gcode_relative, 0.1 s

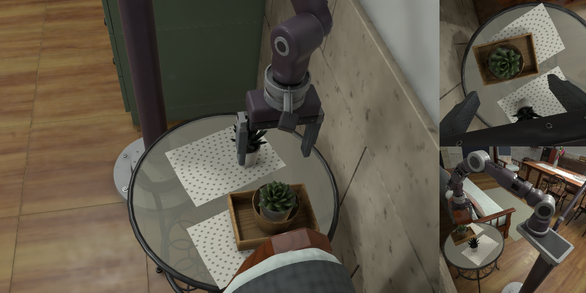R 555 227 816, 0 0 -100, 0 -100 0, 110. Camera 1028 39 1461, -61 11 -78, 16 99 2

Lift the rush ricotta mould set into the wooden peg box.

M2
